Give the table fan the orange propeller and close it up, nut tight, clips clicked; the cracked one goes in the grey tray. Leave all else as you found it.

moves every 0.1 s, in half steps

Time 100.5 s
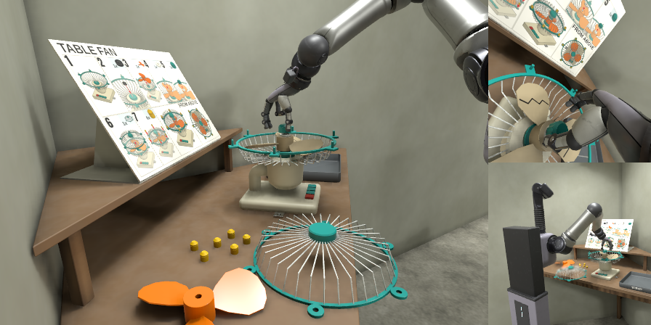C516 R520534448500600499432500573061t518500604i520574605m505573605r492534555e602455443

Rt491500500e513504508
R505498507t491504500
Rt493505500
Rt497506500
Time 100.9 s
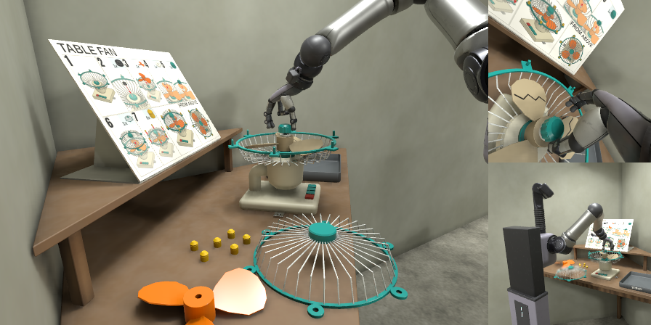C516 R522534450500600499432500573061t508501604i520574605m505573605r492534555e604455444

Rt499506500
R498498500t501506500
R498498510t502506501
R493498519t503507501
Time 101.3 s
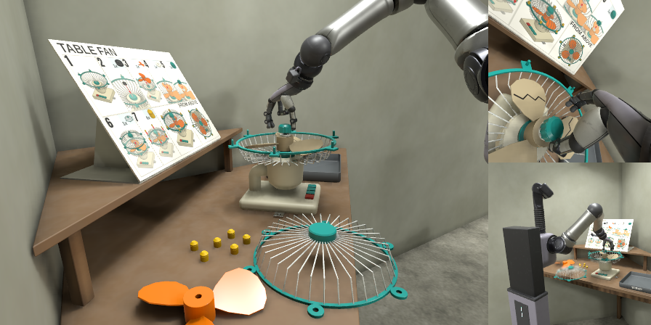C516 R522534451500600500432500573060t509501604i520574605m505573605r492534555e604455444

R486498524t504508501
R477500522
R466498515t506510501
R458498506500502500500t507510501
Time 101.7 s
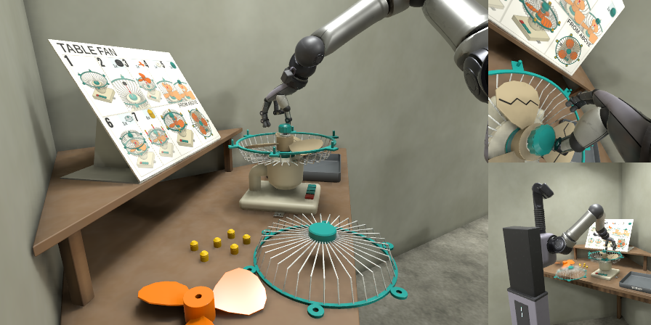C516 R518534455500600500431500573054t507508604i520574605m505573605r492534555e603456445

R460498488t509508501
R469500470t508501500
R490498463t502496500
R509498464t498494500e501494494
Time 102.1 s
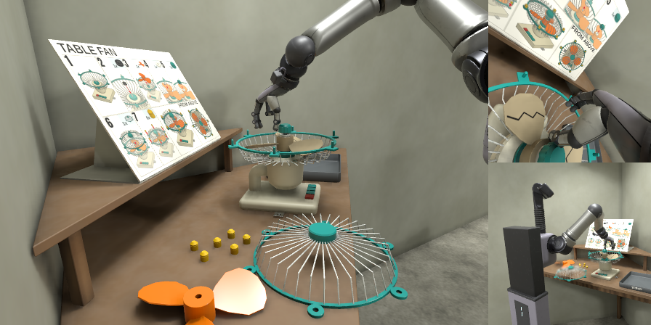C516 R514534451500600500432500573051t516510605i520574605m505573605r492534555e597456442

R524498472
R531498479t496495500
R535500491t495495499
R533498501t493495499
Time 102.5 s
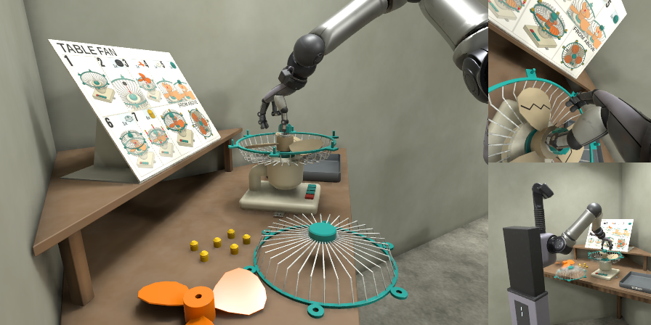C516 R518534447500600500432500573058t516503604i520574605m505573605r492534555e600455442

R523500507t493498499
Rt494502500
Rt495504500
Rt498505500
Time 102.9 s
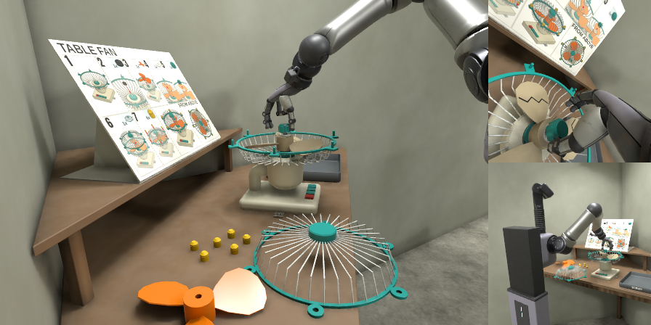C516 R521534448500600500432500573061t509500604i520574605m505573605r492534555e603455443

Rt500506500
Rt502506501
R502498498t503503501i500495500m500495500
R510500488t504502501i500488500m500488500
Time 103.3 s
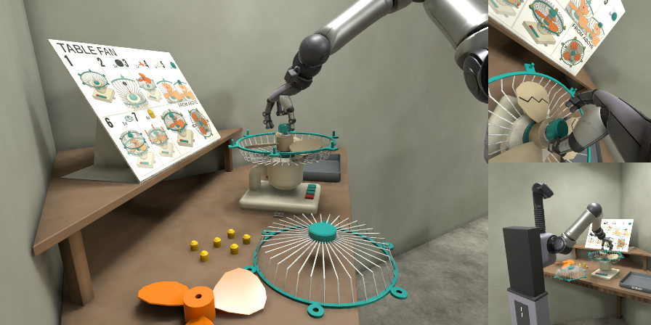C516 R521534448500600500432500573057t510501604i520571605m505571605r492534555e603455443

R517500479t503501501i500488500m500488500
R520500475i500488500m500488500
R517500477t501503500i499499500m500499500
R512500486t501513499i499497499m500498498r500500499
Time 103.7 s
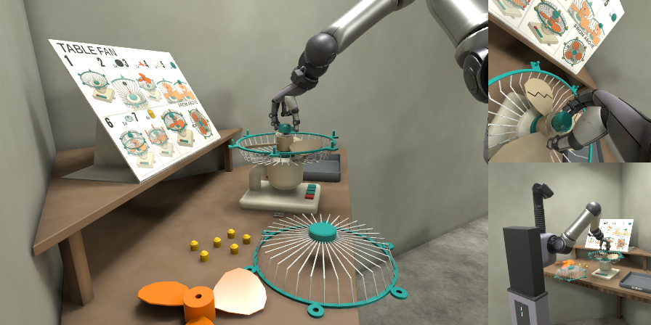C516 R524534445500600500432500573044t512504605i520560605m505560605r492534555e605453442

R505500493t500506500i500495500m500495500r500501500
Rt500510500i500495500m500496500r500500501
Rt500512500i500501500m500502500r500500501
Rt500513500
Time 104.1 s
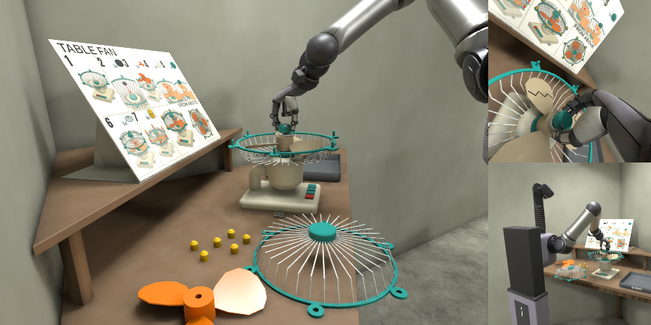C516 R524535445500600500432500573029t513518605i520559605m505560605r492534556e605453442

Rt500504499i500495499m500496499r500500499
Rt501509497i499489498m500489498r500500498
Rt502518494i498484496m500485496r500500497
Rt502521493
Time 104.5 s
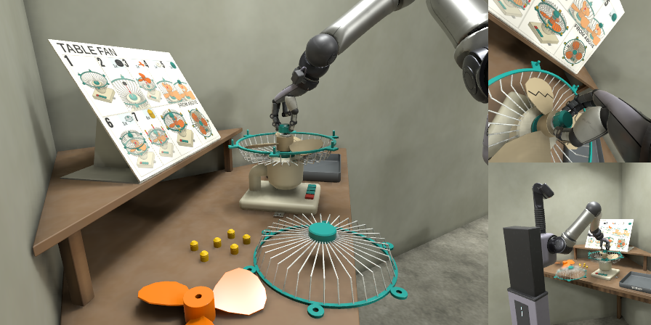C516 R524535445500600500432500573024t513520604i520556605m505557605r492534553e605453442

Rt502523492i498485496m500486495r500500498
Rr500500498
Rt502522493r500500498
R501496496r500500498
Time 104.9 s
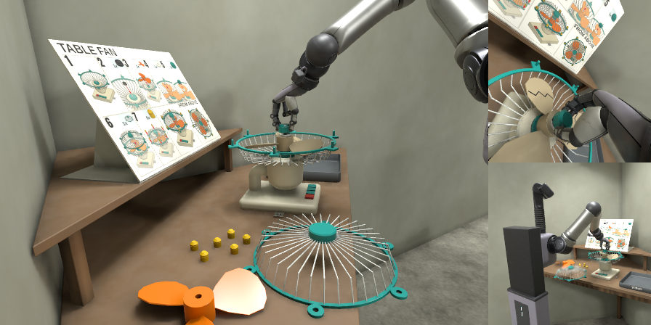C516 R524535445500600500432500573024t512520604i521556606m505557605r492534551e605453442

R501494496
R501492496r500500498
hold
hold
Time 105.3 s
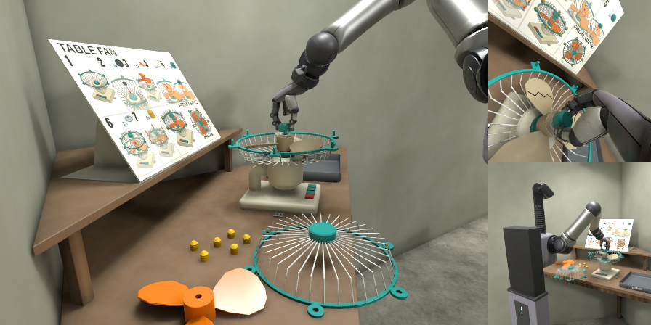C516 R524534445500600500432500573024t512520604i521556606m505557605r492534549e605453441

Rr500501498
hold
hold
R503480495
R501460494t503523492r500501499e516496500
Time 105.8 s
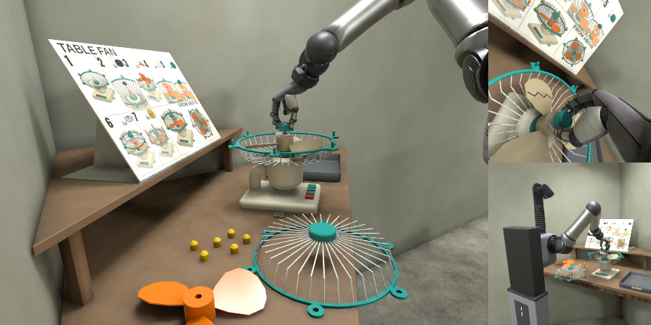C516 R524533445500600500432500573024t512520604i521556606m505557605r492535547e605453441

R490434485500502500500e515490492
R474422476500504500500e497484482
R447432458500508500500e462480463
R422452437500510500500e427482448
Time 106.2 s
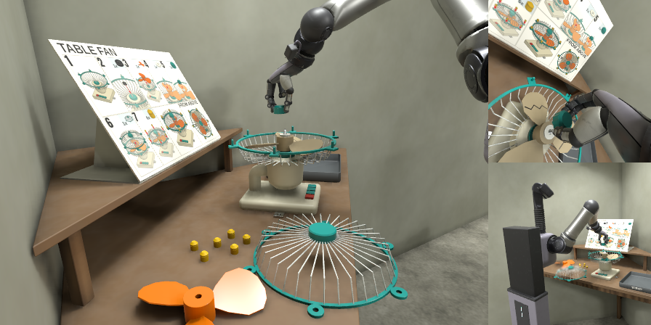C516 R519521440500600500434500575024t513519604i521555606m505556605r492536546e605450439

R403482422500510500500e400490438
R396504415500508500500e387504434
R398528414500508500500e383516433
R402542416500508500500e385530433
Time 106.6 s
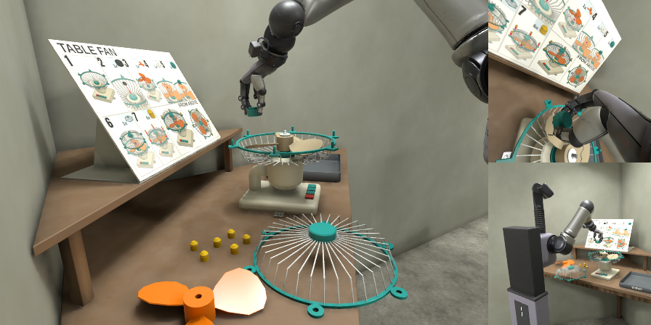C516 R502522427501600500438501579024t513519604i521555606m505556605r492536546e587450428

R407558421500510502500e389542434
R410568425500510502500
R416582430500508502500
R424590437500508502500
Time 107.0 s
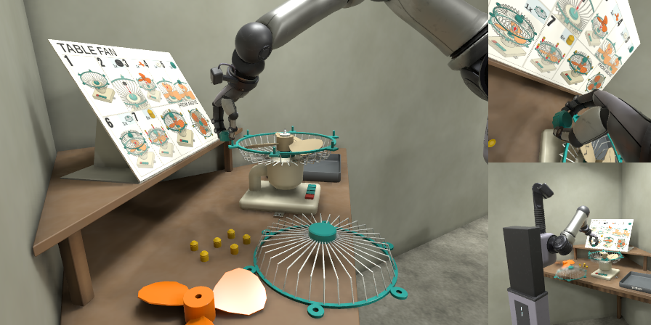C516 R487534414501600500443501582024t513519604i521555606m505556605r492536546e569458416

R435602443500508502500
R442608450500510502500e425594449
R451616459500510502500e435600455
R460622466500510502500e443606460
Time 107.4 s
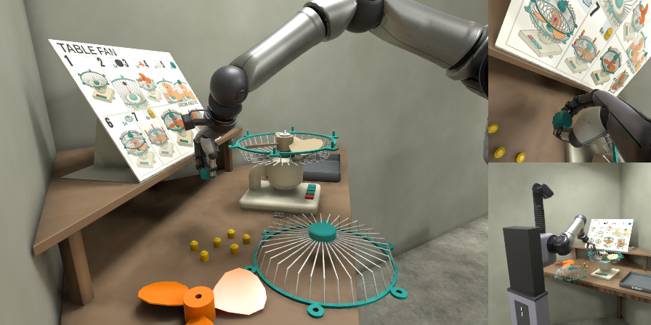C516 R477553406501600500448501585024t513519604i521555606m505556605r492536546e556473407

R470628476500508502500
R481628483500508502500
R488616490500508502500
R495598495
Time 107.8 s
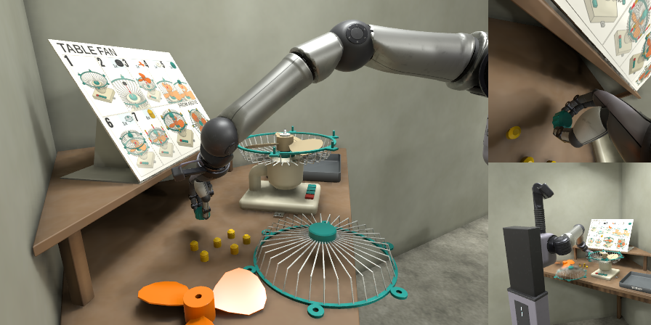C516 R473574403500600499452501588024t513519604i521555606m505556605r492536546e549491401

R499574496
R502550498
R502528500
hold
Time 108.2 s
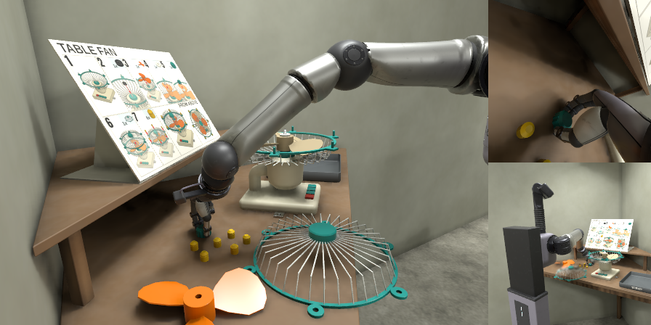C516 R473583403500600500453500588024t513519604i520555606m505556605r492536546e548500399

hold
hold
Rt501512497i499493498m500493497
Rt499500500i500499500m500499500
Rt500499500i500502500m500502500
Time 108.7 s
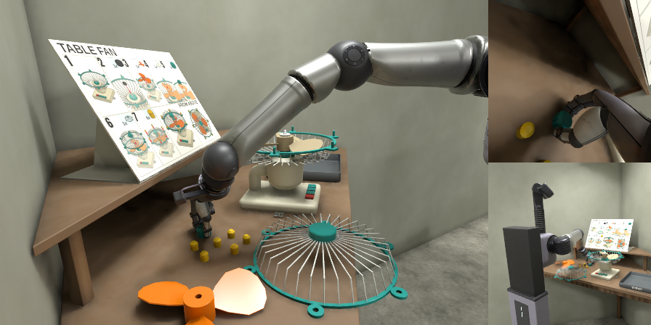C516 R473583403500600500453500588025t513518604i521555606m505556605r492536546e548500399

Rt500498500i500503500m500503500
Rt500498500i500504500m500504500
Rt500494500i500509500m500509500r500499502
R500498500500502500500t500487500i499516500m500515500r500499504
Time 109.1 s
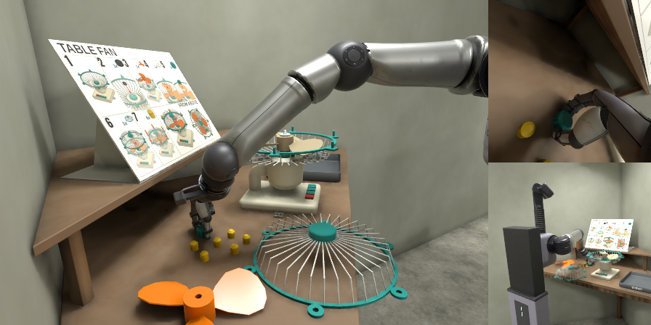C516 R473583403500600500453500588034t513514604i521561606m505561605r492536547e548500399

Rt500489500i499514500m500514500r500499504
Rt500493500r500499505
R502498498t500498500r500499505
Rm500501500
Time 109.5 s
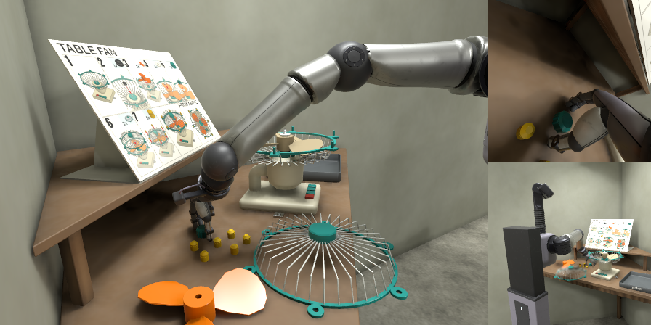C516 R473583403500600499453500589058t512504604i520574606m505575605r492534553e548500399

hold
Rr500500501
hold
R502480498500496500500
R502448500500492500500
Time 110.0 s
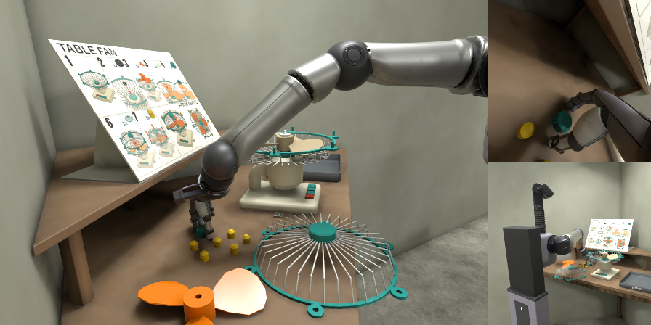C516 R473582403500600499452501588058t512504604i520574606m505575605r492534555e548500399

R504412501500484500500e514420526
R509382507500474500500e524394539
R518366511500466500500e538380549
R527360518500462500500e553376557
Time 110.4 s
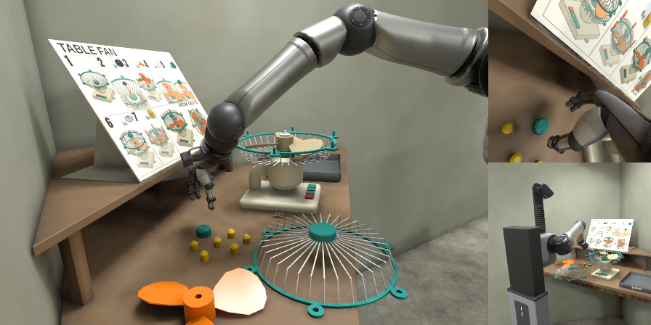C516 R474563404500600500440500580058t512504604i520574606m505575605r492534555e551484404

R539364528500460500500
R550370537500460500500
R562378547500460498500
R573388554500460498500e602418588
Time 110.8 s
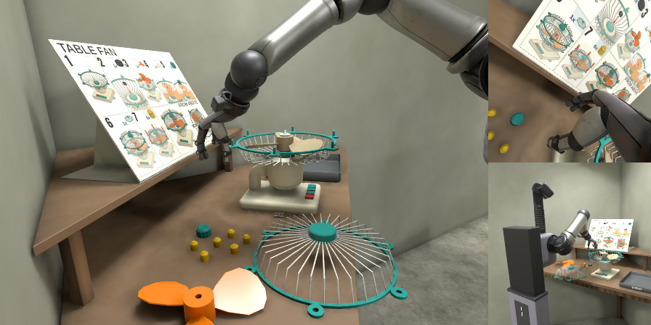C516 R483541411500600500423500563058t512504604i520574606m505575605r492534555e563464415

R582400562500460498500e614436598
R590412571500460500500e623456603
R597428576500460500500e631474603
R603442581500460498500e637496605
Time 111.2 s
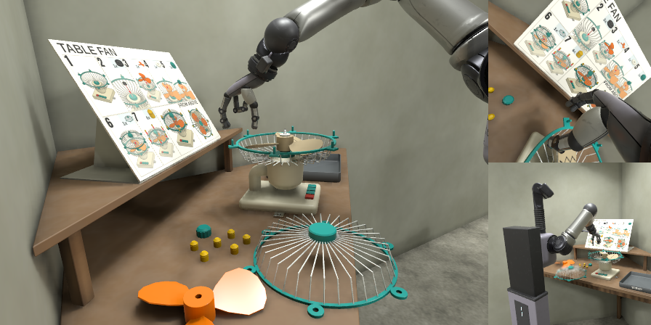C516 R498527423499600500410500543058t512504604i520574606m505575605r492534555e584455432

R608460583500460498500e639520604
R610478586500460498500e641546604
R608506585500462498500e634568597
R599534578500462498500e620590587
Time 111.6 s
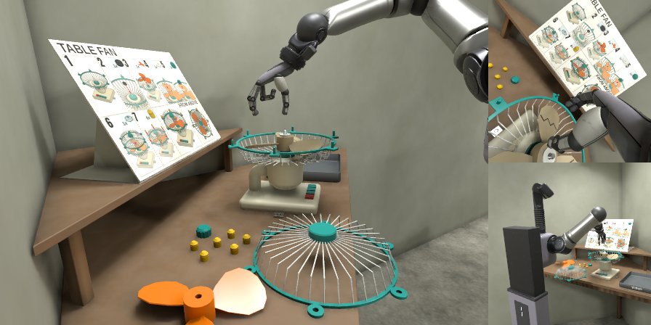C516 R516524438499600500402500521058t512504604i520574606m505575605r492534555e607460449

R578562559500466498500e590608575
R548580535500470498500e551598555
R522582515502480498500e517568534
R507568503
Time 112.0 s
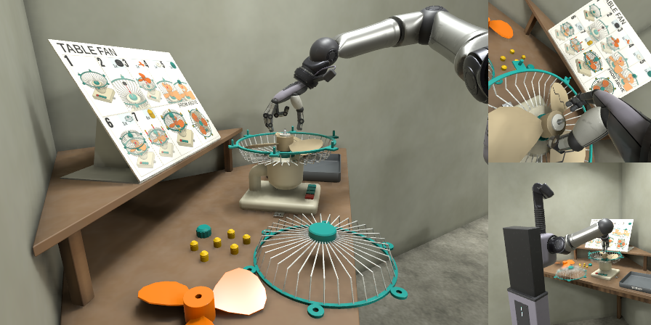C516 R524536444500600500400500505058t512504604i520574606m505575605r492534555e619476460

R502546498
R500524498
R500508500500500500500
hold
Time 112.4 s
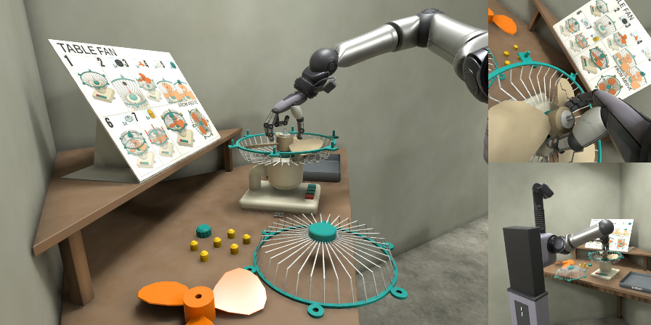C516 R524541445500600500400500505058t512504604i520574606m505575605r492534555e618478461

hold
hold
Rt500509500i500494500m500492500
Rt500513500i500490500m500488500
Rt500511500i500490500m500489500
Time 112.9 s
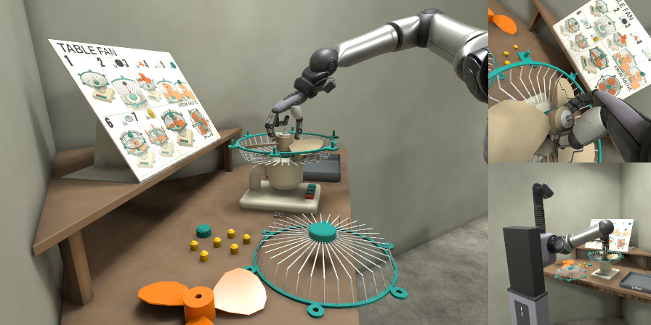C516 R524541445500600500400500505042t513513605i520567606m505566606r492534555e618478461

Rt500504500i500496500m500495500
Ri500499499m500498499
Rt501509498i500495499m500495498r500500499
Rt501517496i499492498m500491497r500500497
Rt501519496i499490499m500490498
Rt501520496i499489499m500489498
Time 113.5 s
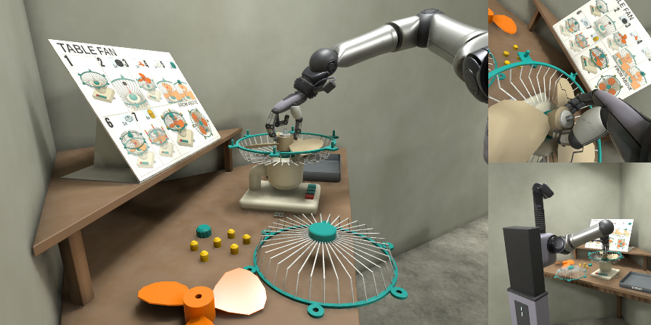C516 R524541445500600500400500505037t513515604i520565605m505565605r492534553e618478461

Rt501513498i499492499m500492498r500500498
Ri499493499m500492498r500500498
Rr500500498
Rr500500498
hold
Rr500501498
hold
R500496498
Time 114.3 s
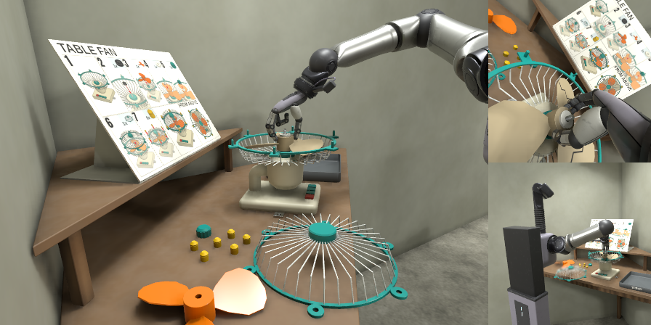C516 R524541445500600500400500505037t513515604i520564605m505564605r492535548e618478461

R500482498
R500462498r500501499
R499440496e512506502
R502422498e515516506
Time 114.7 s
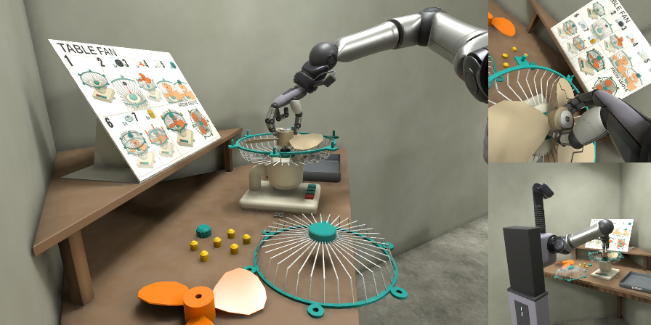C516 R524536445500600500400500505037t513514604i520564605m505564605r492535547e619477461

R502400500t501516497i499492499m500491498r500501499e509524509
R503380506t501518496i499491498e507520507
R512372523500502500500t502520495i498490498m500489497e505522507
R521376543e509520507
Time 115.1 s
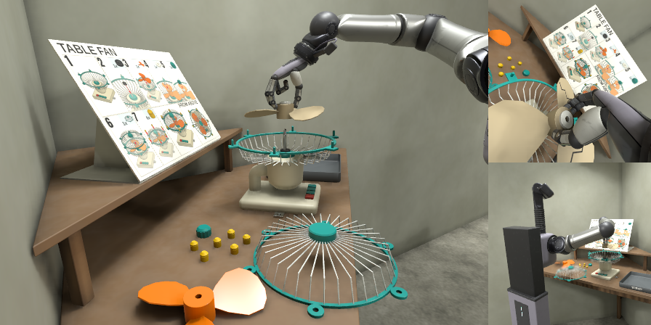C516 R525518446500600500400500505037t513515604i520564605m505564605r492536546e620481462

R533398572e518530509
R543422595500502500500t501520496m500490497e520532509
R549454612
R553476619500504500500
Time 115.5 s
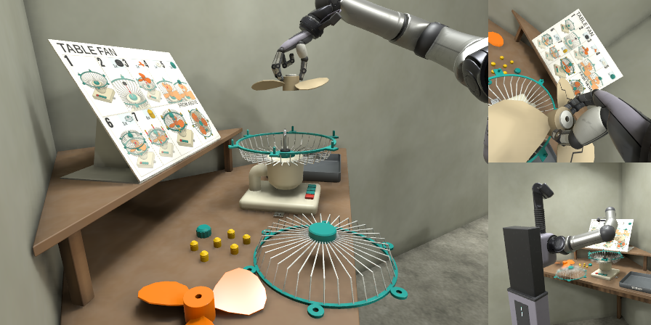C516 R531503460500600500400500506037t513515604i520564605m505564605r492536546e623486463

R555498623
R555514623
R555528621502502498500
R553536619502504498500
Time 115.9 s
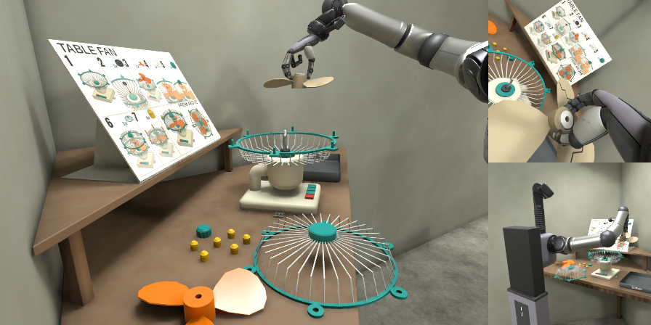C516 R540504482500600499400500507037t513515604i520564605m505564605r492536546e628493464

R552546615t501519496i499491499
R550554614
R546566604502502500500
R540574593
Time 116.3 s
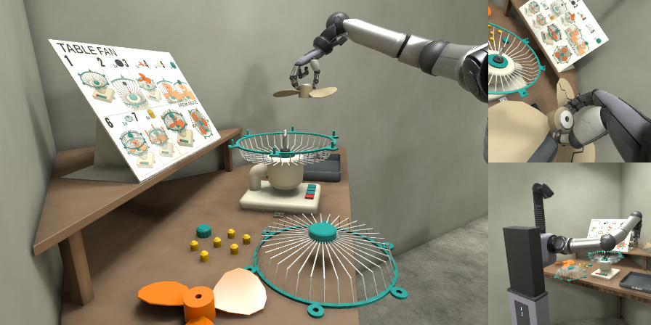C516 R549513502500600500400500509037t513515604i520564606m505564605r492536546e629497465

R528582563500502500500t501518496m500491497
R515588534500504500500t501517497i499492499m500491498
R506602511t501516497m500492498
R502620502t501517497
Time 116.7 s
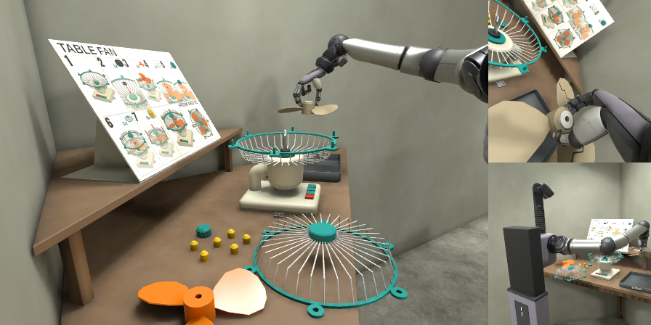C516 R552529510500600499401501510037t513514604i520564606m505564605r492536546e631502465

R502632498502502500500
R502634498
R499622496
R499606496500502502500
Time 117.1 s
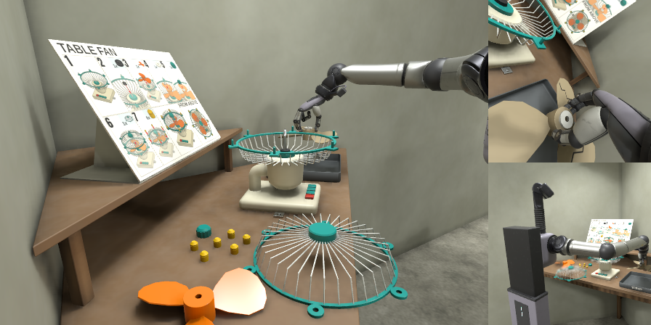C516 R553551510501600500401501511037t513514605i520564606m505564605r492536546e634507464

R500582498
R502560498
R502532498
hold
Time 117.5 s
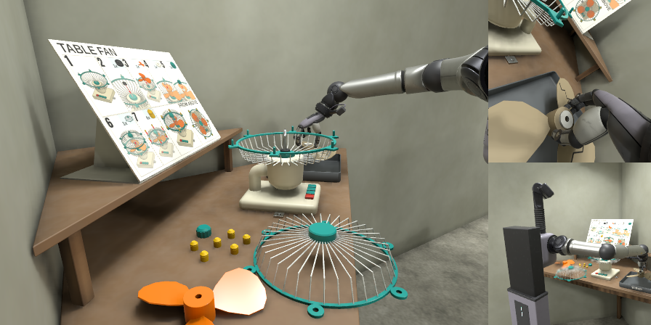C516 R553563510500600500401500512037t513514605i520564606m505564605r492536546e633508464

R500502498
hold
Rt500516497
hold
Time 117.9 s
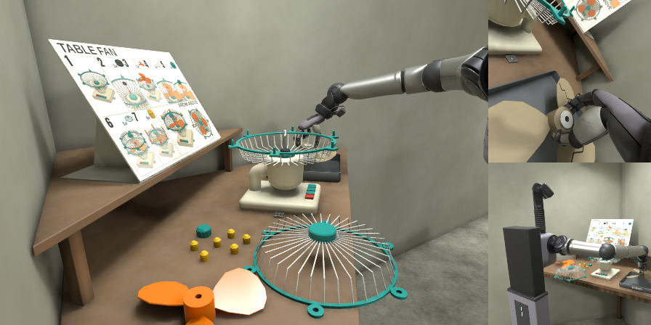C516 R553564510500600500401500512037t513514605i520564606m505564605r492536546e633508464

hold
R496504503
R495514509
R494528511
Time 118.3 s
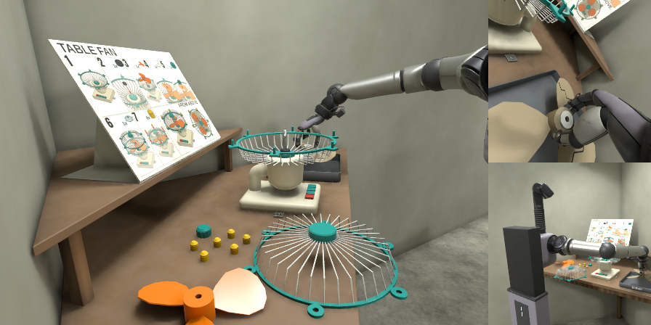C516 R552565511500600500401500512037t512514605i520564606m505564605r492536546e632506465

R494540511
R497548507
R498548502
R500540500
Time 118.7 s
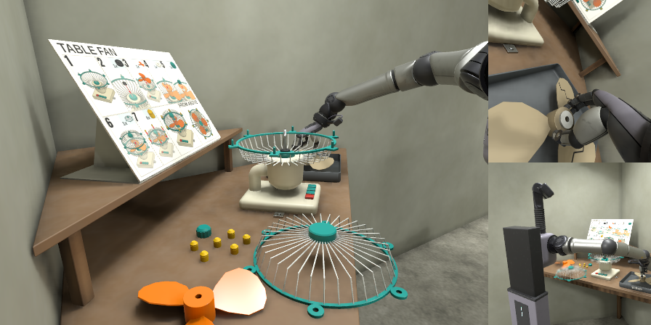C516 R551572513500600500401500512037t512514605i520564606m505564605r492536546e626503466

R500530498
R500516498
hold
hold
